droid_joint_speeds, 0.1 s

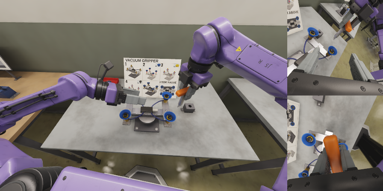R joints 112 38 100 103 61 138 74, 430 -116 304, 0 1 -100, -83 -55 0, 28. L joints 98 81 104 141 -46 -43 -156, 374 70 315, 28 -87 -40, -78 -45 44, 74. Torso joints 685. Base. Head 9 48. Camera 128 13 600, 67 11 -74, 16 -99 0

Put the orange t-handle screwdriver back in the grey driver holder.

[0.06, 0.07, -0.32, -0.65, -0.17, -0.04, -0.28, 1.00, 0.00, 0.00, 0.00, 0.00, 0.01, 0.00, -0.01, 0.21, 0.000, 0.000, 0.000, 0.00, 0.00, 0.00]
